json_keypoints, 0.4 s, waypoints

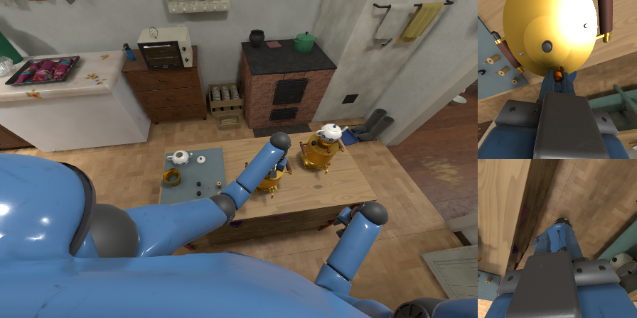R 385 -365 169, 7 -4 -100, -52 -85 -1, 32. L 535 -29 233, 0 0 -100, -17 -99 0, 17. Base. Head 14 56. Camera 100 17 947, 55 14 -83, 25 -97 0
{"right": {"points": [376.8, -360.5, 289.1, 398.5, -342.5, 169.6, 371.4, -386.9, 169.3]}, "left": {"points": [535.3, -28.9, 352.9, 531.9, -47.0, 232.9, 538.1, -10.7, 232.9]}, "base": [0.0, 0.0, 0.000], "head": [0.251, 0.971]}

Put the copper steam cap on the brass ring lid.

{"right": {"points": [376.4, -360.1, 289.4, 398.1, -342.1, 169.9, 371.0, -386.5, 169.6]}, "left": {"points": [541.7, -36.8, 347.0, 540.3, -47.2, 227.1, 543.1, -27.4, 227.0]}, "base": [0.1, -0.1, 0.000]}
